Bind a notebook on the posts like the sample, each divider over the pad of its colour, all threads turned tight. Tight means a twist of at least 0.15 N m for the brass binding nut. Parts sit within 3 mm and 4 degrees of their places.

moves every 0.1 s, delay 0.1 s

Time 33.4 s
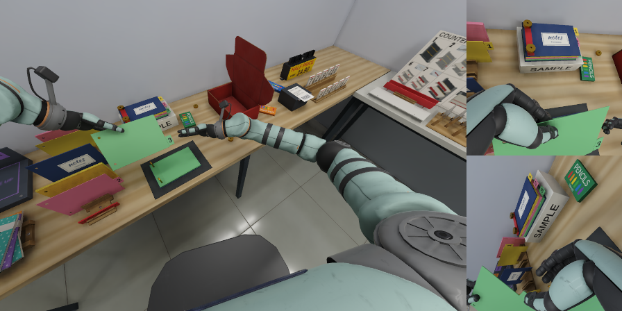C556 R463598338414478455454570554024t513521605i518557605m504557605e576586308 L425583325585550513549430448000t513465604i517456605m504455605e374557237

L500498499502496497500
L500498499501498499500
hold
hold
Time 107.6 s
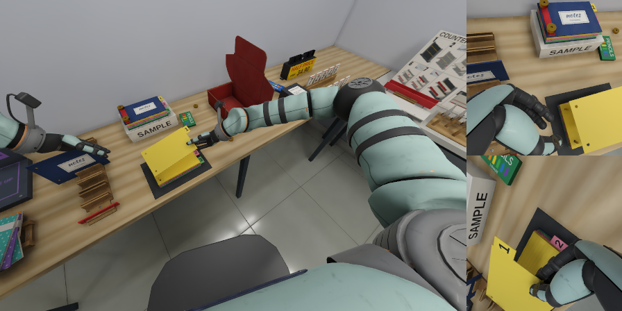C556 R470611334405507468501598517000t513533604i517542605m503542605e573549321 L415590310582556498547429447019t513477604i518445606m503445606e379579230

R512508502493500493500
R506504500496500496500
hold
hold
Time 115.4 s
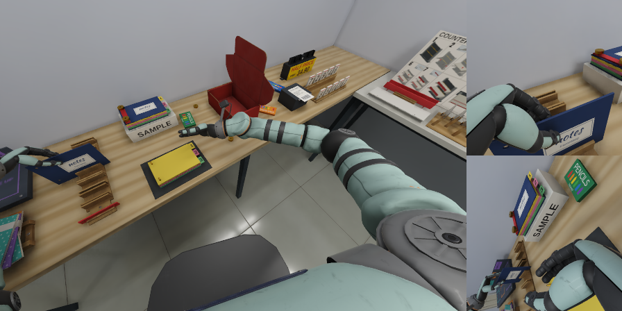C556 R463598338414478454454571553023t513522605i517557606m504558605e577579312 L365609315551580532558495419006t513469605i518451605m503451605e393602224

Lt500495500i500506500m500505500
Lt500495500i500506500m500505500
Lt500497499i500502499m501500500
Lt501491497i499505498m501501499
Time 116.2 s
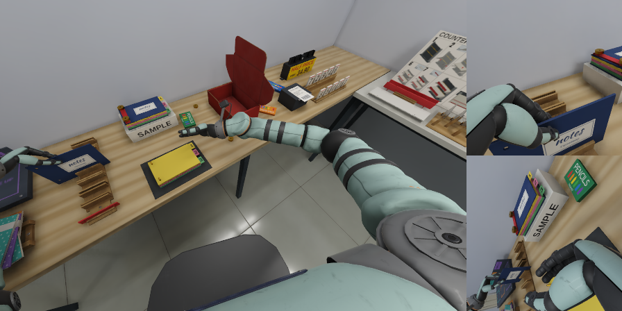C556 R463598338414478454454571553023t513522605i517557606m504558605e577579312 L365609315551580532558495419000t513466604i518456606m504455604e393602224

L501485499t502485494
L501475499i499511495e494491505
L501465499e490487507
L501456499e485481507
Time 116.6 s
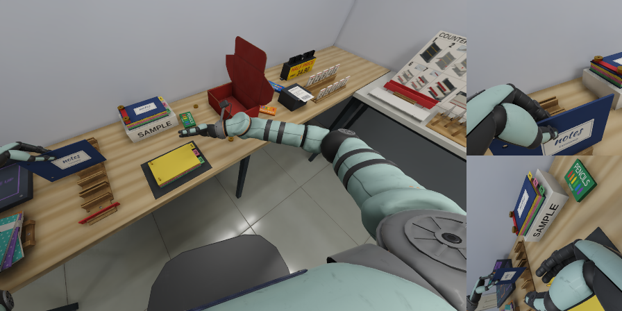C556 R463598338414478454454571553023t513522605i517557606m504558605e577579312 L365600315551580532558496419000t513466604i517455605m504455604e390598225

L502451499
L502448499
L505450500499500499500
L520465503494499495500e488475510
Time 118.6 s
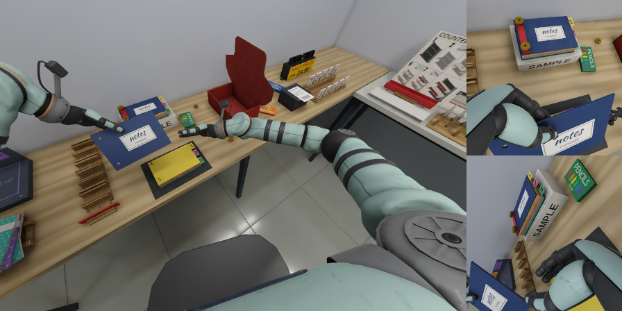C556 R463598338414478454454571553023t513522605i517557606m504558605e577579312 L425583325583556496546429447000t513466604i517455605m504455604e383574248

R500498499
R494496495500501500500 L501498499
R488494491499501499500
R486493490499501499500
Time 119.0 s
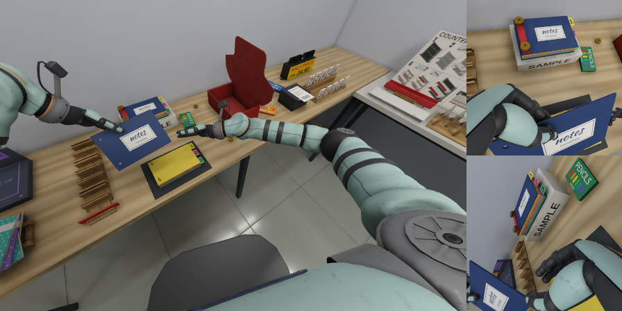C556 R460597336413478455454571553023t513522605i517557606m504558605e576577313 L425583325583556496546429447000t512466605i517456605m504454605e383574248

R485492489499501499500
R486493490
R486495492
R486495492
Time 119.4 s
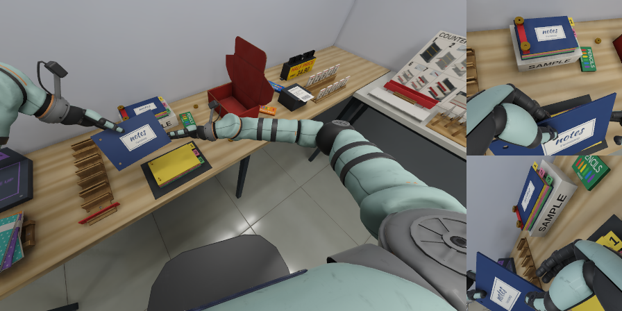C556 R454595332413479456456572553023t513522605i517557606m504558605e571574316 L425583325583556496546429447000t512466605i517456605m504454605e383574248

R488495492
R493496495
hold
hold
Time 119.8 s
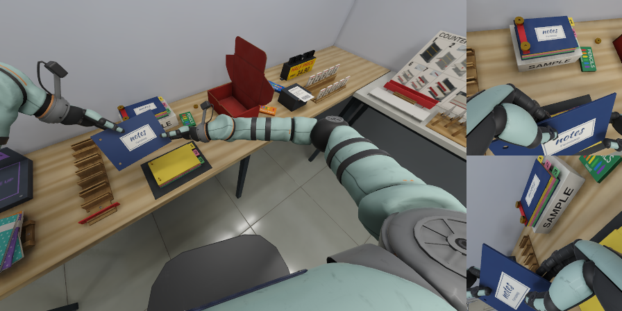C556 R450594330413479456456572553023t513522605i517557606m504558605e568572317 L425583325583556496546429447000t512466605i517456605m504454605e383574248

R501498499t500503500i500496500m500497500
Rt500505500i500494500m500495500
Rt500505500m500495500
Rt500505500i500494500m500494500
Rt500505500i500494500m500494500
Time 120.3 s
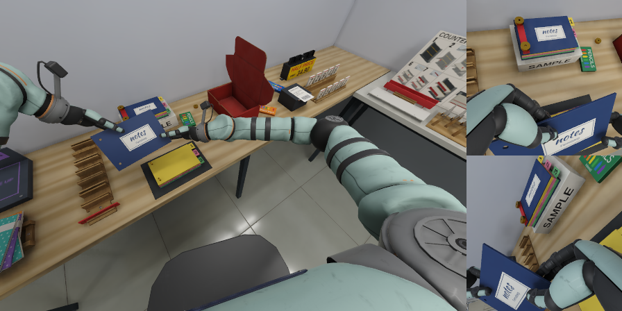C556 R450594330413479456456572553013t513526605i517551606m504552606e568572317 L425583325583556496546429447000t512466605i517456605m504454605e383574248

Rt500505500i500494500m500494500
Rt500505500i500493500m500494500
Rt500505500i500494500m500494500
Rt500505500m500495500
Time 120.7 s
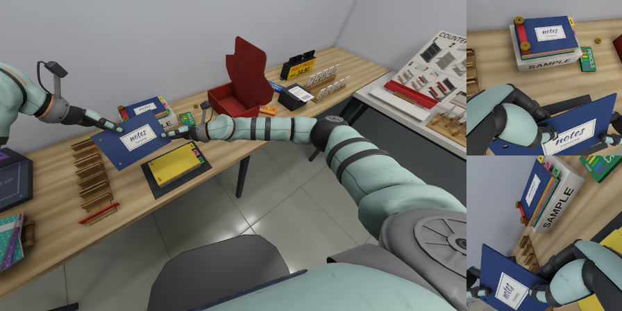C556 R450594330413479456456572553001t513531605i517545606m504545606e568572317 L425583325583556496546429447000t512466605i517456605m504454605e383574248

Rt500503499i500496499m500499499
Rt501510496i500494498m500498498
Rt501516493i499491496m500497497
Rt502516493m500496497
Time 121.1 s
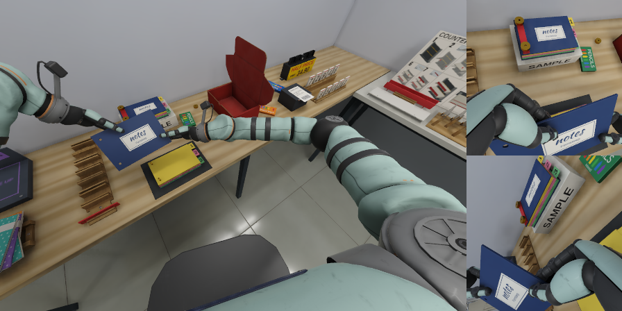C556 R450594330413479456456572553000t513532605i518543606m504544605e568572317 L425583325583556496546429447000t512466605i517456605m504454605e383574248

Rt501516494i499489496m500494498 Lt501489496i500507497m500503498
Lt500496499i500503499m500501499
Ri500488495 Lt500501500i500499500m500499500
Lt500501500i500499500m500499500
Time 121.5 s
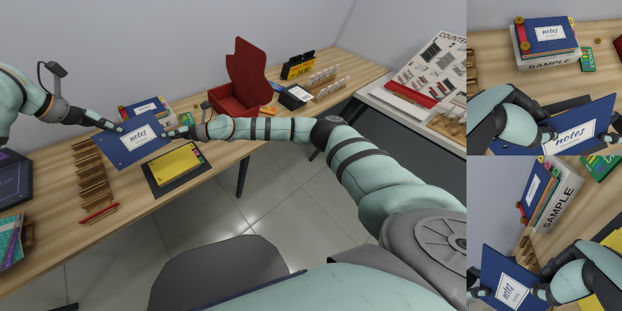C556 R450594330413479456456572553000t513532604i518542606m503544606e568572317 L425583325583556496546429447000t512467605i517455606m503454605e383574248

L500498499t500502500i500498500m500498500
L496495499t500502500i500498500m500497500
L491491499t500506500i500494500m500494500
L485489498t501508500i500492500m500492500
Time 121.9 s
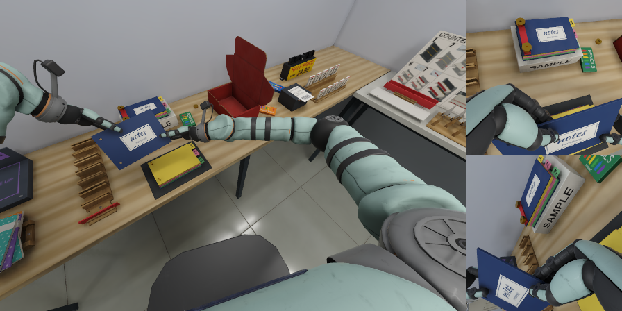C556 R450594330413479456456572553000t513532605i521541605m503544606e568572317 L423582325583556496546429447006t511470605i517452605m503450605e383572248

R502498499500501500500 L481490495m500494500
R506502499497501497500t503517494i496491496m501495497 L486501486i501495500m500497500e495504488
R511506500494501494500 L493512477i501498500e495513479
R516509501491501491500 L497518474500499501500e495515475
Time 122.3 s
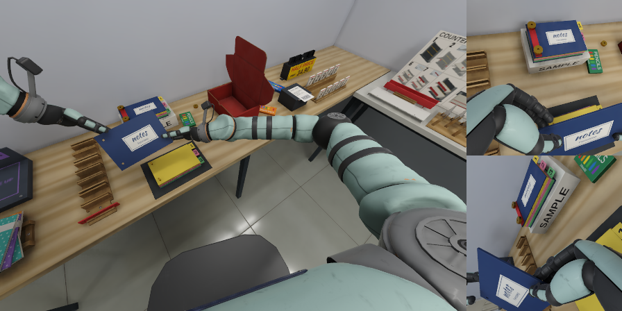C556 R452596331411481458460577550000t513532605i518542605m504544605e570568318 L417582320583556496546429447019t512476605i517445605m503445605e380573241

R520512501489502489500 L498518475e497514475
R522514502488502488500 L498515479
R523513503488502488500 L499510484
R522514503487502487500e502477504 L501505491
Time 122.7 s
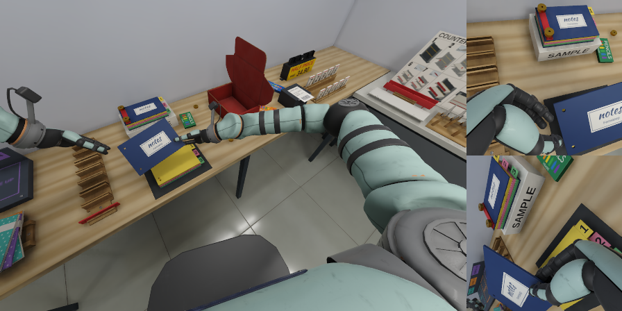C556 R461603332407490464476590536000t513532605i518542606m504543605e573559320 L415590311582557498547429447019t512476605i518445605m503445605e379578231

R522514503487502487500
R522514503488502488500
R521512503489502488500
R517510502490501490500 L501498499
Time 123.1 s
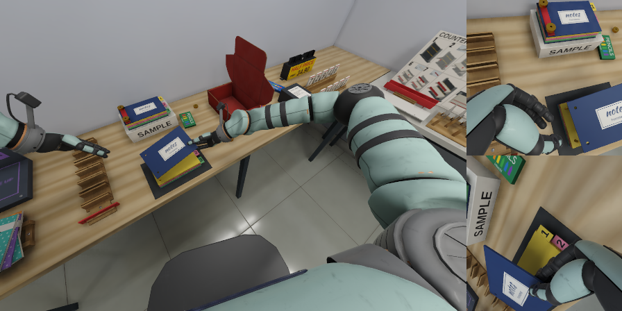C556 R471610334405502468496598518000t513532605i518542606m504543605e574551320 L415590310582557497547429447019t512476605i518445605m503445605e378578230

R513507500493501492500
R507503500496501496500
R502500499499500499500
hold
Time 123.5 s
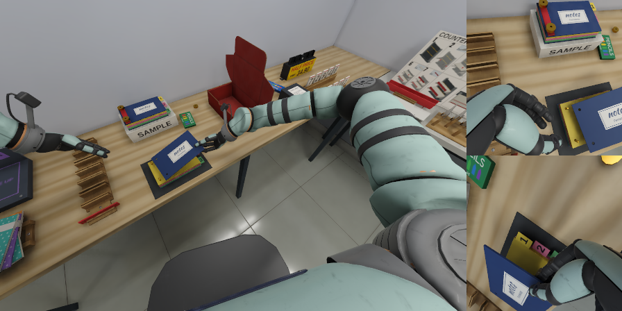C556 R474613335405507469503599511000t513532605i518542606m504543605e574549321 L415590310582557497547429447019t512476605i518445605m503445605e378578231

hold
R496500495499502500500
R490501490498504500500
R488502488498504501500t503517493m499496498
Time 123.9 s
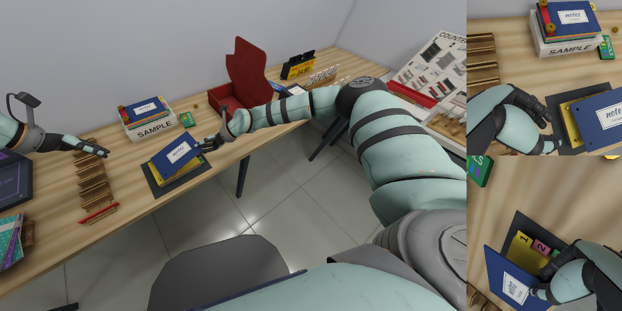C556 R471614333404506471504599510000t513532605i518542606m504543605e572548321 L415590310582557497547429447019t512476605i518445605m503445605e378578231

R489502490498504501500
R494501494
R499499497500501500500
hold
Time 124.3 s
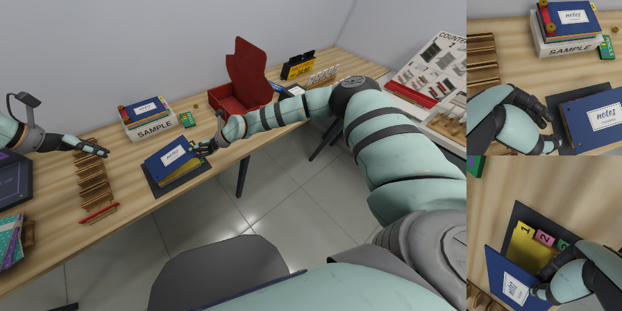C556 R468615330403505475503600508000t513532605i518543606m503543605e570549321 L415590310582557497547429447019t512476605i518445605m503445605e378578231

hold
R501500500501501500500
R501501500502502500500
R501501499
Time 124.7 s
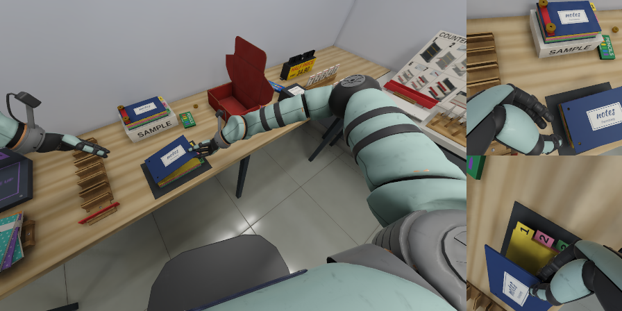C556 R468615330403506476504599509000t513532605i518543606m503543605e569548321 L415590310582557497547429447019t512476605i518445605m503445605e378578231

R501502499
R501503499
R501503499
hold
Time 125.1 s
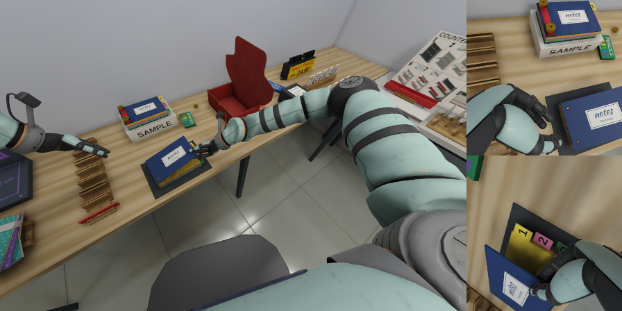C556 R468617330403506477504599510000t513532605i518543606m503543605e569549321 L415590310582557497547429447019t512476605i518445605m503445605e378578231

hold
hold
R501500498 L499502494502501503500
R501501498500500499500t502513495i499492497m501497499 L497505489503503507500
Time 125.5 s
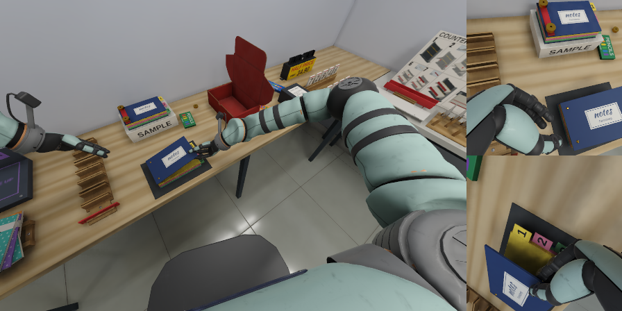C556 R468617330403506477504599510000t513532605i518543606m503543605e569550321 L415591309581558497548431446019t512476605i518445605m503445605e378578229

R501500498501501498500t501505499i500497499m500499500 L494508484504504512500
R500498498501501496500t500499500i500501500m500501500 L493511481506505515500
R499497498501500493500t500498500 L493512480506506515500e502511481
R500497498502500490500t500498500i500502500m500502500 L493513479506506515500m500501500
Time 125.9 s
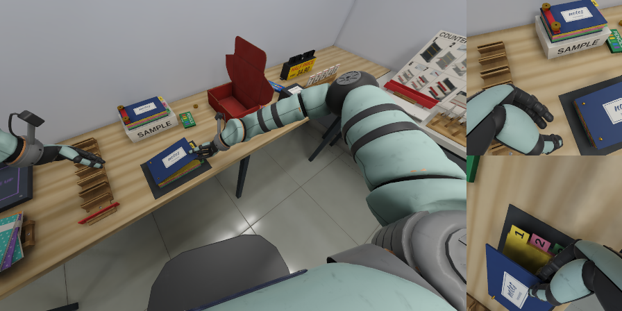C556 R468618330403513477510599511001t513530605i518544606m503544605e565544322 L411596302567574497556446437019t512476605i518445605m503445605e378581221

R500500499501501488500t500498500i500502500m500503500 L492513479506506515500
R501502500499501486500t500495500i500508500m500507500 L492513479506506516500
R502503501497501485500t500497500 L493513479505506516500
R503504502498501487500 L494514479505506515500e511517477
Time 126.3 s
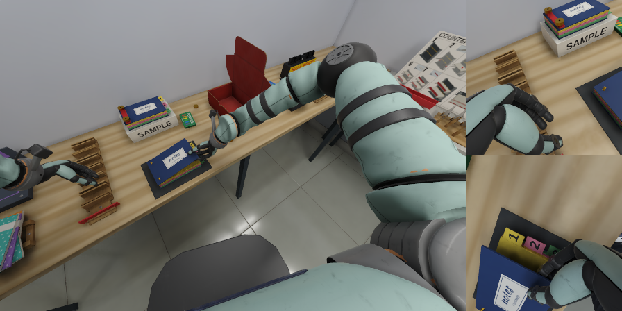C556 R469620331408532478530595509011t513527605i518550606m503550605e554533321 L407604293547588499560466428019t512476605i518445605m503445605e380586210

R506502503499501492500i500502500 L494515480506506515500
R510501506m501502500 L494517480506506516500t500499500i500501500
R515500508m501503501 L495521480506506516500
R518499510 L495524480505506515500
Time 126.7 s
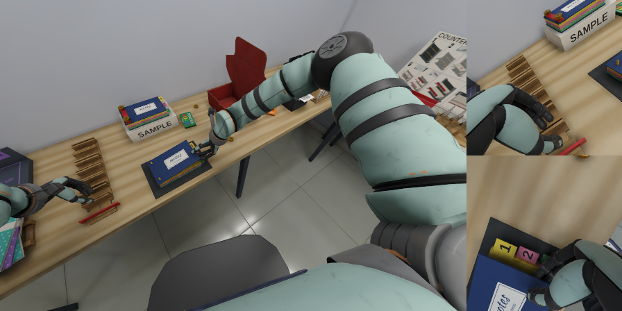C556 R473622334410538479537592508013t513526605i518552606m504552605e553531321 L403613284525597504559488420018t512476605i518445605m503445605e389596197

R521497511500500501500 L495521482504504512500
R523494510500501504500t500499500i500501500m500501500 L496517487503503510500
R519489505499504509500 L498509493502502506500e513508488
R515485500497506514500 L500502497
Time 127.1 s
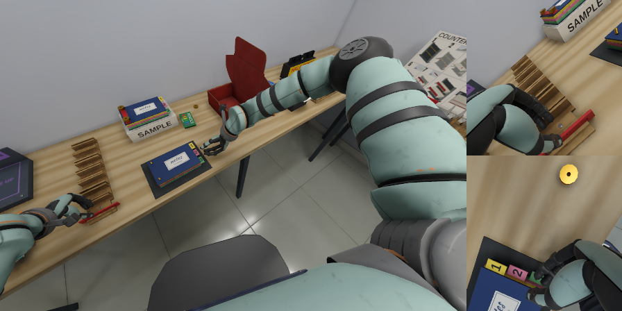C556 R481619338407532481531595507015t513526605i518553606m504553606e565533321 L400621279511599508555500417017t513476605i518446605m503445605e397601186

R512482497497506516500t500498500i500502500m500501500
R511483497498506515500
R507489498499504510500
hold
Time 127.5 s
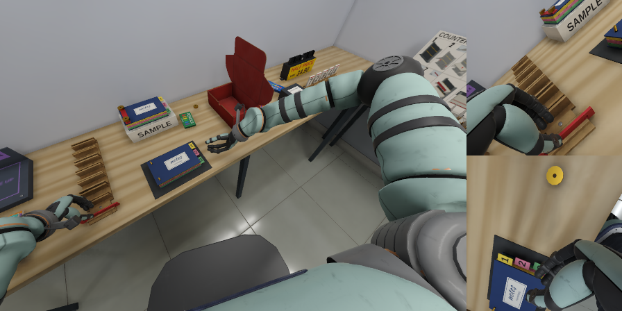C556 R485612337401512489512599501018t513524605i518554606m504554606e580539319 L400621279511599508555500417017t513476605i518446605m503445605e397601186

hold
hold
hold
hold
L500508501501498500500
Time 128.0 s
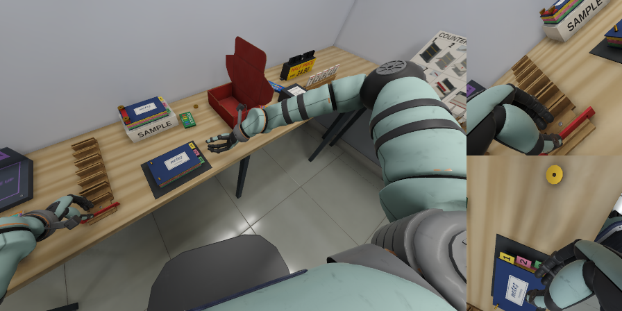C556 R485612337401511488511599501018t513524605i518554606m504554606e581540319 L400621279511599508555500417017t513476605i518446605m503445605e398601186

L499517502501497500500
L500515501
L500509500
L500507500
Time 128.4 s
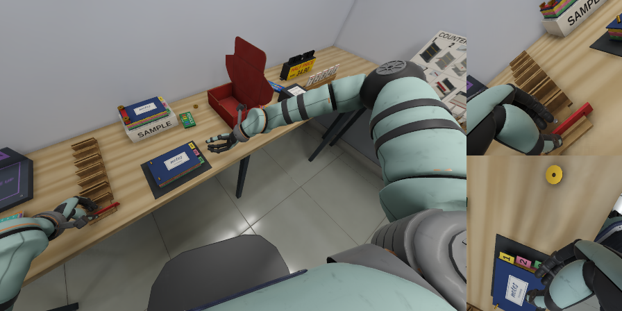C556 R485612337401511488511599501018t513524605i518554606m504554606e581540319 L400627280511599509557501418017t513476605i518446605m503445605e401604185

L501506499
L501503499
L501500499500499500500
hold
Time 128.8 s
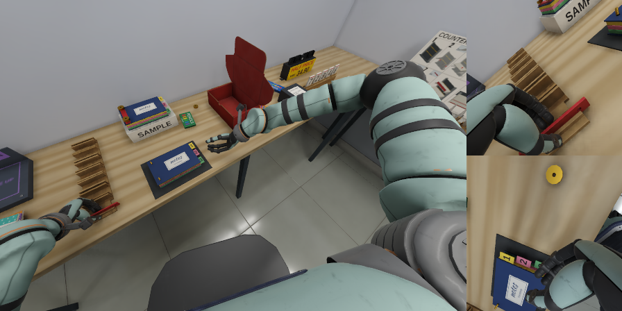C556 R485612337401511488511599501018t513524605i518554606m504554606e581540319 L400630280511599509558501418017t513476605i518446605m503445605e402605184

Lt500496500i500503500m500502500
Lt500494500i500505500m500505500
Lt500494500i500505500
Lt500494500i500506500m500505500
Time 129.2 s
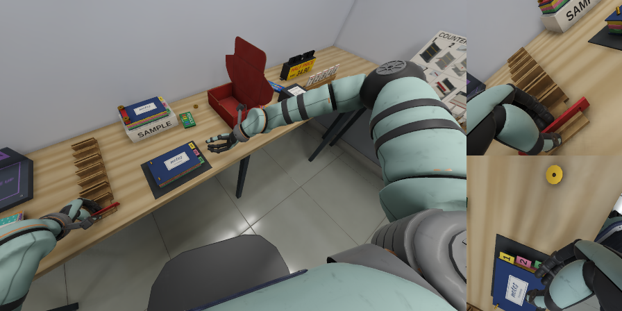C556 R485612337401511488511599501018t513524605i518554606m504554606e581540319 L400629280511599509558501419011t513472605i518449606m503448605e402605184

Lt500494500i500506500m500499500
Lt500499500i500506500m500499500
Lt500498499m500501499
Lt500494498i500503498m500504499
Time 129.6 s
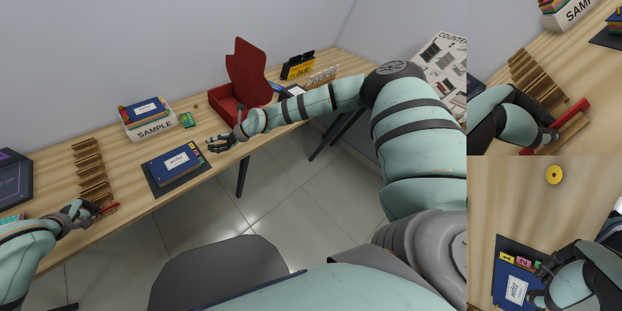C556 R485612337401511488511599501018t513524605i518554606m504554606e581540319 L400629280511599509558501419005t513468605i518454606m503448605e402605185

Lt501489496i499506497m500505499
Lt501489496m500504499
Li499508497m500504499
Lt501489496
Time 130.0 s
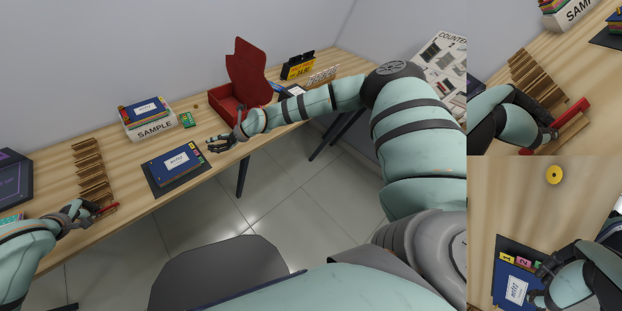C556 R485612337401511488511599501018t513524605i518554606m504554606e581540319 L400629280511599509558501419002t513466604i517454606m503450605e402605185

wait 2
L500495499
L501490500501501500500
L506484504502505500500
L511480509503510499500
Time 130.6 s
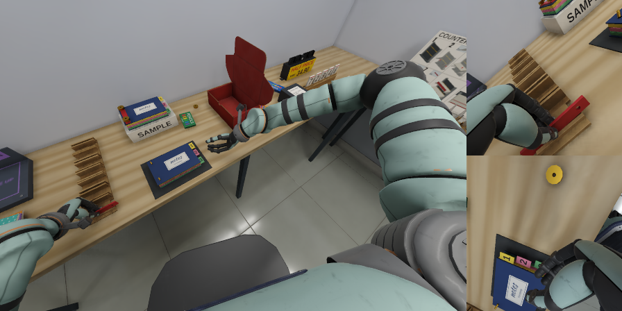C556 R485612337401511488511599501018t513524605i518554606m504554606e581540319 L401626281511599510555502417000t512466604i517454606m503452605e400604186

L515480513505514499500
L517480516506516499500
L519482517506517499500
L519485516506517499500
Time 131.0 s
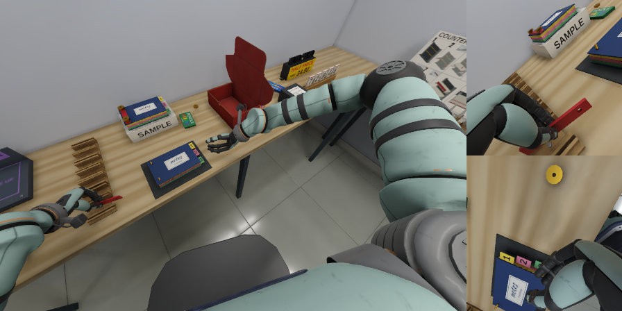C556 R485612337401511488511599501018t513524605i518554606m504554606e581540319 L407618287515598514538507408000t512466604i517454606m503452605e395601191

L519488516506517499500
L518490516507517499500t502491497m500503499
L518493517507518498500e499503515
L519496517506518498500
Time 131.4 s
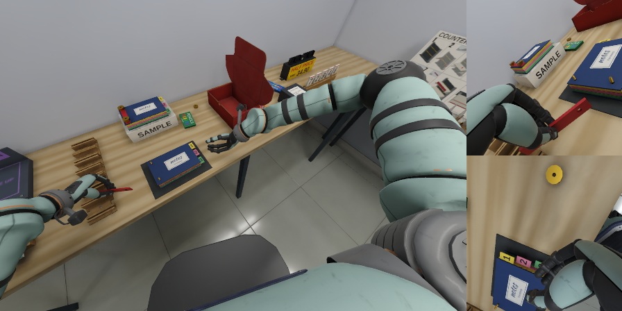C556 R485612337401511488511599501018t513524605i518554606m504554606e581540319 L415614295520596518512516402000t512466604i517454606m503452605e393601197

L519497517506517499500
L518497516507517499500
L518498516507517499500
L519498516506517499500
